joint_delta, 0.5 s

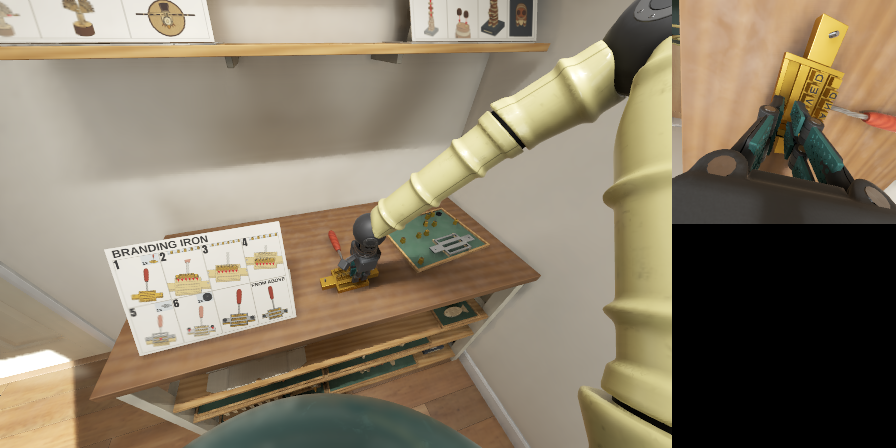R joints 132 15 34 125 -84 -33 -20, 602 -34 63, 16 6 -99, 92 36 17, 12. Torso joints 654. Base. Camera 135 6 663, 77 6 -64, 7 -100 0

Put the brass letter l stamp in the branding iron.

R486493489500467512528488 T501 B500500500
